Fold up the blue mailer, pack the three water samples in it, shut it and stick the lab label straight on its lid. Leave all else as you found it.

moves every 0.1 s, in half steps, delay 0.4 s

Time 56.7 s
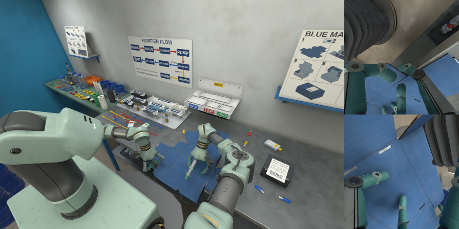C536 R514685374472588461404475512116t500461642i597556627m462525643e546614331 L456689388514598490443517580010t500500647i517490608m484490608e378626403

L528446481488500479500
L532430480
L548426472t500498499
L563434461
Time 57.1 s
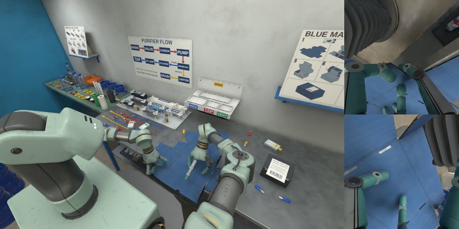C536 R514685374472588461404475512116t500461642i597556627m462525643e546614331 L461691385518598487443521580010t500501647i517490608m484490608e381630402

L576454452t500497498
L583480448e603510512
L580510447t500497498
L572536453
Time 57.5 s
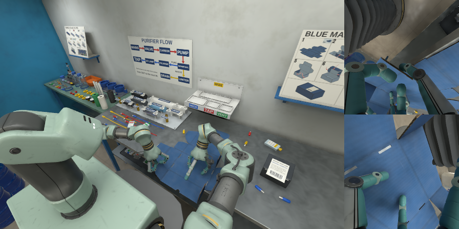C536 R514685374472588461404475512116t500461642i597556627m462525643e546614331 L467681382526595483445529578010t500502648i517490608m484490608e381629403

L558554460t500498499
L540562473
L525554483
hold
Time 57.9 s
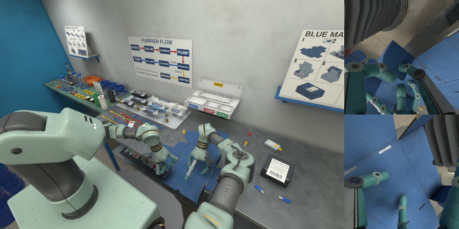C536 R514685374472588461404475512116t500461642i597556627m462525643e546614331 L477678375526595483445529579010t500500647i516490608m484490608e396630405

L504492495
L501438497
L495394506499500503500t500505504
L485368525502500503500t500505504
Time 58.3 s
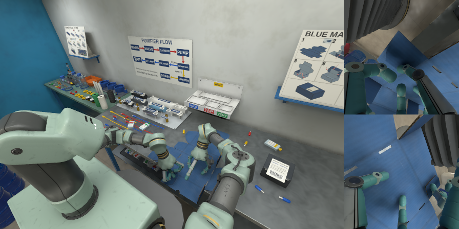C536 R514685374472588461404475512116t500461642i597556627m462525643e546614331 L485686370526595483445529578012t500496644i517490608m484490608e404636402

L469384553506500508500t500504502
L452422589509500513500t500501501
L445464618510504518500t500500499
L450494639508510519500
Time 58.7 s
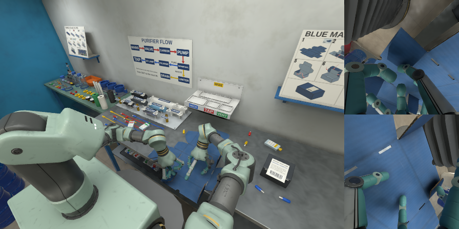C536 R514685374472588461404475512115t500461642i597556627m462525643e546614331 L485678370526595483445529578011t500498646i517490608m484490608e405634404

L470518647504522519500
L498536649499534516500
L522548648494544512500
L533554643490548510500
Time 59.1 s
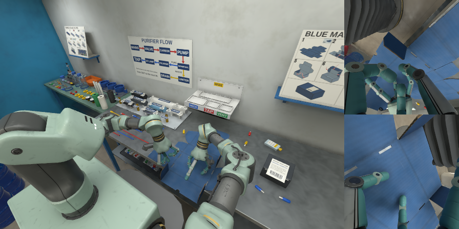C536 R514685374472588461404475512115t500461642i597556627m462525643e546614331 L478666384519597487444521580010t500500647i517490608m484490608e401621409

L536558633488548508500
L535568617489542505500
L531576598491536504500
L521572566496524501500
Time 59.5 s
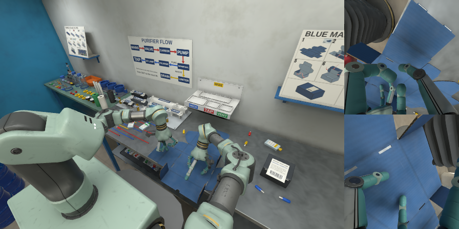C536 R514685374472588461404475512115t500461642i597556627m462525643e546614331 L477672407508598483457519588010t500500646i517490608m484490608e401615411

L512560535
L508538509
L512518496
L520504486t500501501
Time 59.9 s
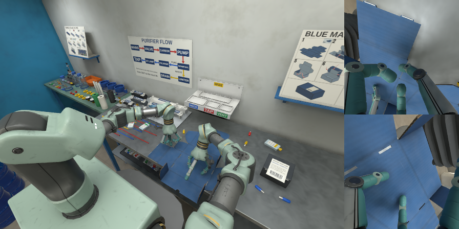C536 R514685374472588461404475512115t500461642i597556627m462525643e546614331 L483682424500597475477524594010t500500646i516490608m484490608e417613411

L524502481
L520500484t500503502
L515498487t500503503
L515490487t500503502
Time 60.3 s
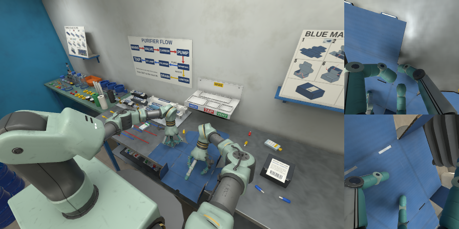C536 R514685374472588461404475512115t500461642i597556627m462525643e546614331 L484688427500597475481524595011t500498645i517490608m484490608e423616409

L514480488t500502502
L518464488499502498500
L523450487
L529438482497500495500
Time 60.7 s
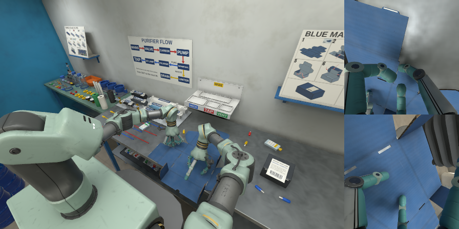C536 R514685374472588461404475512115t500461642i597556627m462524642e546614331 L485688426500597476480524595010t500500646i517490608m484490608e425616408

L531438478495500493500t500496498
L530452480494500492500
Lt500494497
Lt500493497
